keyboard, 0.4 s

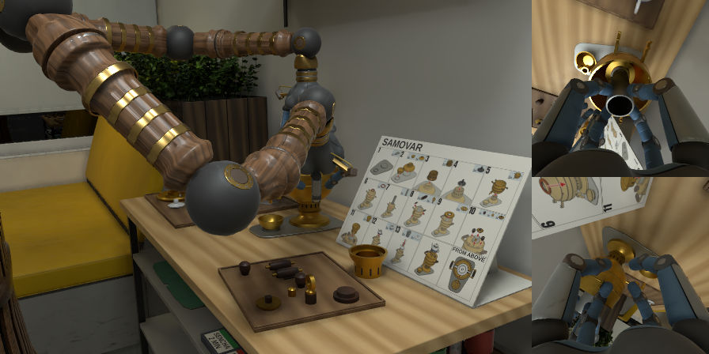R 116 300 1238, 4 77 64, -100 0 6, 49, tips 0 -35 179, 35 0 179, 0 34 179, -35 0 178. L 110 224 1375, 0 100 0, 4 0 100, 41, tips 0 30 178, 31 0 177, 0 -31 178, -30 1 178. Base. Camera 451, -1 22 98, 100 4 0

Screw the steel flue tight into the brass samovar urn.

L> d2 e41 x15 index 0 2 1 middle 1 -1 0 ring 0 -1 0
